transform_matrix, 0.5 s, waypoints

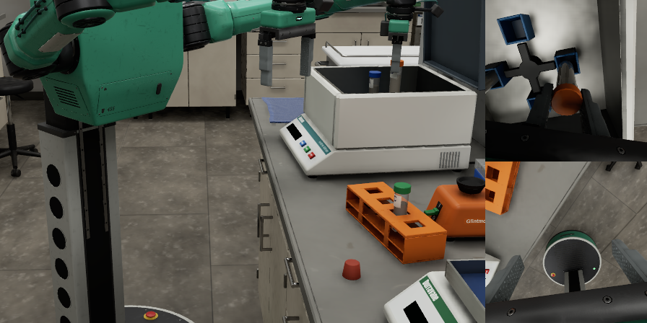R 655 -56 337, 0 0 -100, 0 -100 0, 110. L 586 490 263, -1 0 -100, 47 -88 0, 32. Camera 1429 -1065 606, -62 71 -33, 75 66 1
right matrix: 1.000 0.001 -0.002 0.655 0.001 -1.000 -0.002 -0.056 -0.002 0.002 -1.000 0.337; gripper: 0.110
left matrix: 0.882 0.471 -0.005 0.586 0.471 -0.882 -0.002 0.490 -0.005 -0.001 -1.000 0.263; gripper: 0.032

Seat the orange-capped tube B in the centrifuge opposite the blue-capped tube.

right matrix: 1.000 0.000 -0.002 0.654 0.000 -1.000 -0.002 -0.056 -0.002 0.002 -1.000 0.337
left matrix: 0.882 0.471 -0.005 0.587 0.471 -0.882 -0.002 0.486 -0.006 0.000 -1.000 0.242; gripper: 0.023
